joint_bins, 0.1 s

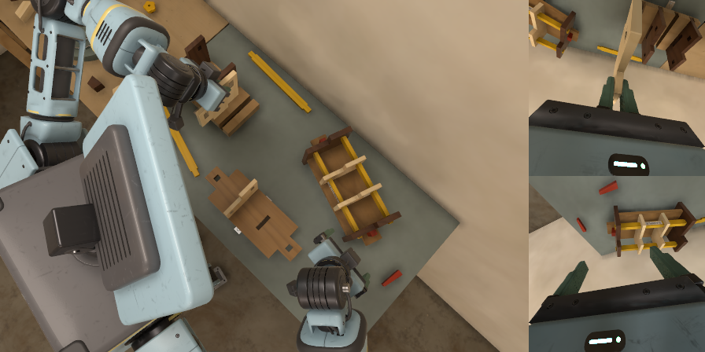R joints 100 63 -49 129 78 -104 58, 448 -299 302, 49 -1 -87, -1 100 -2, 110. L joints 145 40 -89 121 -87 96 -90, 443 160 367, 50 9 -86, -17 99 0, 12. Torso joints 452. Base. Camera 289 -210 1137, 14 19 -97, 81 -59 0

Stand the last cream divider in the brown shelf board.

128 128 128 128 128 128 128 255 127 114 129 125 129 129 139 0 128 128 128 128
